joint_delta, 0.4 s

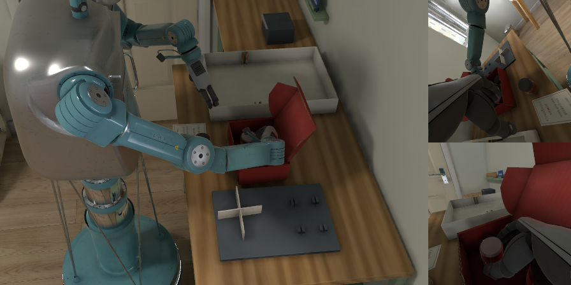R joints 49 -1 -44 30 90 -56 -33, 494 39 838, -46 50 -73, 75 66 -2, 61, tips 15 10 124, 22 84 126, 4 86 125. L joints 12 34 -27 133 -141 81 155, 355 145 950, 21 14 -97, -37 93 5, 64, tips 15 -7 124, 21 -86 125, 4 -86 125. Torso joints 390. Base. Camera 206 -1073 2049, 10 68 -73, 99 -13 1

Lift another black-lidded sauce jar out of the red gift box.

R496517495541492495532501t500499500i500500500m500499501 L500500500500500500500501t500500500i500500500m500500500 B500500500
